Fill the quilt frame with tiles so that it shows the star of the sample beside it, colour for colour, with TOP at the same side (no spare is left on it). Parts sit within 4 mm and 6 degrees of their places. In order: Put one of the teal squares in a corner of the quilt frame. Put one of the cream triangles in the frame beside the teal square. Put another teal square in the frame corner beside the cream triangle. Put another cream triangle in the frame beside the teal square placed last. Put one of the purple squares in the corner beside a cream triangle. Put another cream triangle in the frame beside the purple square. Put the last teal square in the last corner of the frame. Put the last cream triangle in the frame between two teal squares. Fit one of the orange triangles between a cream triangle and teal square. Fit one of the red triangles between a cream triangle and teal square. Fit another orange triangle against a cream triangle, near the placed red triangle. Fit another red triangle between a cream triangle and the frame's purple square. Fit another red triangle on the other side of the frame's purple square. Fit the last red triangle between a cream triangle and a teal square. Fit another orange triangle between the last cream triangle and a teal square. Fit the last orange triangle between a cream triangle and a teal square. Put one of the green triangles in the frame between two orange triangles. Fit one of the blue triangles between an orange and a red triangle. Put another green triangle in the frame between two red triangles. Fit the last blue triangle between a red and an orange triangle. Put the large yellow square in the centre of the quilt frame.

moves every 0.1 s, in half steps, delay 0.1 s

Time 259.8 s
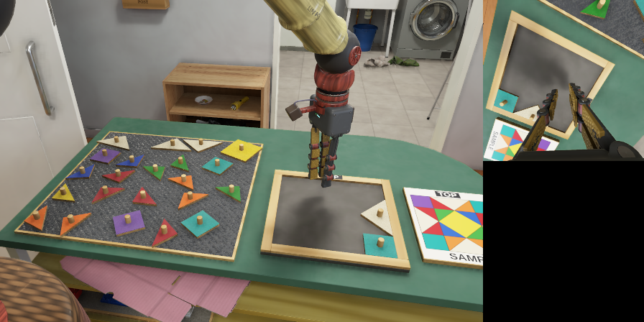C533 R541622429501600500468501595026e478494369

R390496557502486501500
R390496559500488500500
R390496559500488500500
R390498557501488503500
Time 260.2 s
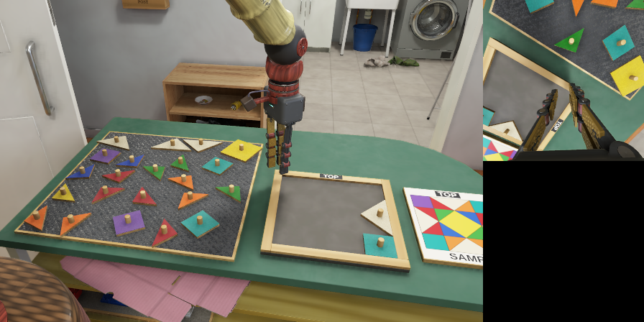C533 R518622442501600500459501591026e467490375

R392502558501488503500
R392508558501488503500
R396512555500488500500
R403512550500488500500
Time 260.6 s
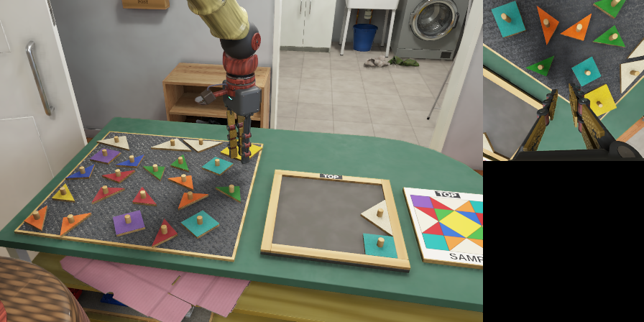C533 R496624454500600500451500587026e455489382

R424510539502490501500
R454506522
R480502507
R494500499
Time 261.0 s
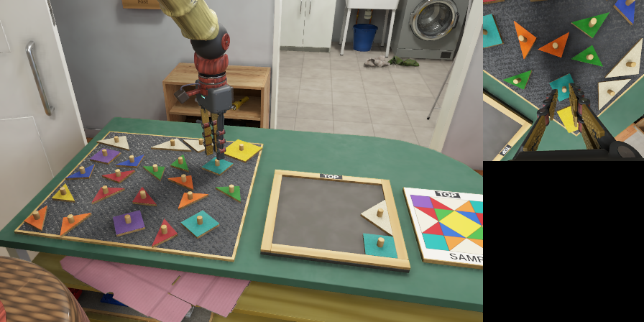C533 R482626462501600500446500584026e448490387

Re506508516
hold
R500496500
hold
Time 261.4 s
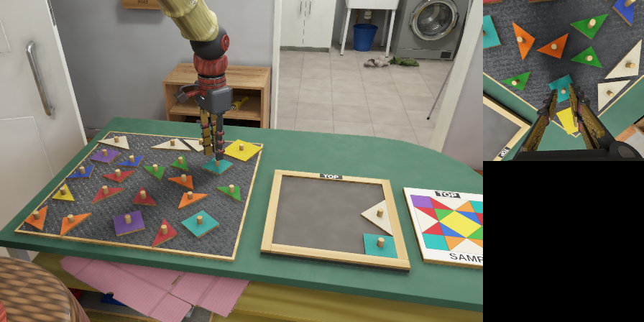C533 R482627462500600500446500584026e447490388

hold
hold
R502496496
hold
hold
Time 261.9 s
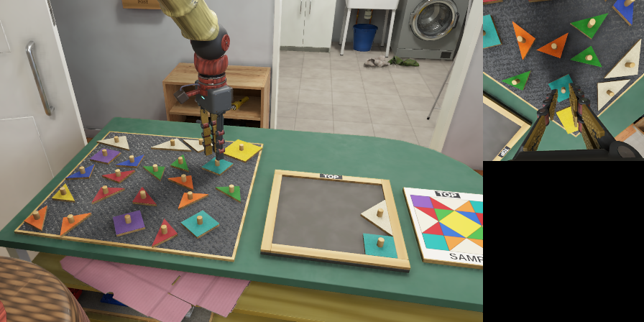C533 R482626462500600500446500584026e448490388

hold
R498512499
R498526499
R499530497
R499520497
